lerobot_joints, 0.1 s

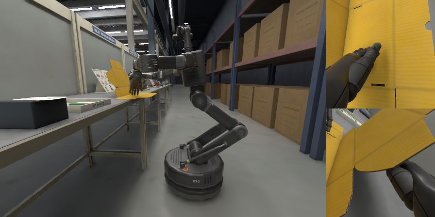R joints 82 36 -62 58 121 -63 -64, 660 -163 888, 14 38 -91, 30 86 41, 29, tips 54 104 74, 27 143 97, 5 153 102, -18 145 97, -41 124 84. L joints 91 46 -81 115 82 -75 9, 437 130 840, -14 25 -96, -50 82 29, 30, tips 55 -104 75, 26 -141 100, 5 -156 99, -18 -145 97, -40 -123 85. Torso joints 191. Base. Camera 137 1257 938, 10 -98 -18, -99 -10 -2
{"right_j1.pos": 81.8, "right_j2.pos": 36.0, "right_j3.pos": -61.7, "right_j4.pos": 57.6, "right_j5.pos": 120.9, "right_j6.pos": -62.9, "right_j7.pos": -64.0, "right_grip.pos": 30, "right_thumb_x.pos": 54.4, "right_thumb_y.pos": 103.9, "right_thumb_z.pos": 74.2, "right_index_x.pos": 27.2, "right_index_y.pos": 143.3, "right_index_z.pos": 96.9, "right_middle_x.pos": 4.8, "right_middle_y.pos": 153.0, "right_middle_z.pos": 101.9, "right_ring_x.pos": -17.9, "right_ring_y.pos": 144.9, "right_ring_z.pos": 97.3, "right_little_x.pos": -40.5, "right_little_y.pos": 123.9, "right_little_z.pos": 84.2, "left_j1.pos": 90.8, "left_j2.pos": 46.2, "left_j3.pos": -81.5, "left_j4.pos": 114.8, "left_j5.pos": 82.4, "left_j6.pos": -74.9, "left_j7.pos": 9.2, "left_grip.pos": 31, "left_thumb_x.pos": 55.3, "left_thumb_y.pos": -103.9, "left_thumb_z.pos": 74.6, "left_index_x.pos": 26.4, "left_index_y.pos": -141.4, "left_index_z.pos": 99.8, "left_middle_x.pos": 4.6, "left_middle_y.pos": -156.0, "left_middle_z.pos": 99.0, "left_ring_x.pos": -17.9, "left_ring_y.pos": -144.6, "left_ring_z.pos": 97.4, "left_little_x.pos": -39.9, "left_little_y.pos": -122.9, "left_little_z.pos": 84.9, "t1.pos": 190.8, "forward.pos": 0.0, "left.pos": 0.0, "turn_left.pos": 0.0}

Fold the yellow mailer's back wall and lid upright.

{"right_j1.pos": 87.6, "right_j2.pos": 38.6, "right_j3.pos": -63.7, "right_j4.pos": 63.4, "right_j5.pos": 118.0, "right_j6.pos": -70.2, "right_j7.pos": -57.2, "right_grip.pos": 30, "right_thumb_x.pos": 56.0, "right_thumb_y.pos": 103.9, "right_thumb_z.pos": 74.2, "right_index_x.pos": 27.2, "right_index_y.pos": 143.3, "right_index_z.pos": 96.9, "right_middle_x.pos": 4.7, "right_middle_y.pos": 152.6, "right_middle_z.pos": 102.8, "right_ring_x.pos": -17.9, "right_ring_y.pos": 144.9, "right_ring_z.pos": 97.2, "right_little_x.pos": -40.6, "right_little_y.pos": 124.3, "right_little_z.pos": 84.1, "left_j1.pos": 85.2, "left_j2.pos": 51.6, "left_j3.pos": -80.7, "left_j4.pos": 118.1, "left_j5.pos": 78.5, "left_j6.pos": -65.4, "left_j7.pos": 7.4, "left_grip.pos": 30, "left_thumb_x.pos": 55.4, "left_thumb_y.pos": -104.4, "left_thumb_z.pos": 74.9, "left_index_x.pos": 26.8, "left_index_y.pos": -144.2, "left_index_z.pos": 95.4, "left_middle_x.pos": 3.3, "left_middle_y.pos": -152.6, "left_middle_z.pos": 103.5, "left_ring_x.pos": -18.1, "left_ring_y.pos": -144.6, "left_ring_z.pos": 97.4, "left_little_x.pos": -39.9, "left_little_y.pos": -123.0, "left_little_z.pos": 85.8, "t1.pos": 190.4, "forward.pos": -0.1, "left.pos": 0.0, "turn_left.pos": 0.0}
